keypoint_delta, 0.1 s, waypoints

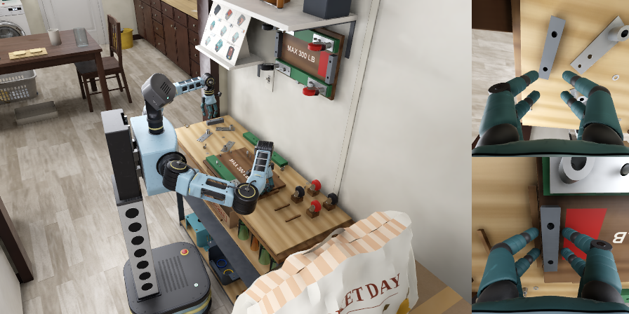R 129 1079 1323, -1 100 2, -51 -2 86, 34, tips 19 -25 131, 19 25 131, -19 25 131, -19 -25 131. L -152 1042 1971, 0 100 -2, 62 -1 -78, 34, tips 19 25 131, 19 -25 131, -19 -25 131, -19 25 131. Base. Camera 1129, 0 57 82, 100 -1 0

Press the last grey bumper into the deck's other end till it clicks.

R500484500503499495499499502t500499500i500500500m500500500r500500500 L529512527493501493512500515t500500500i500500500m500500500r500500500 B500500500
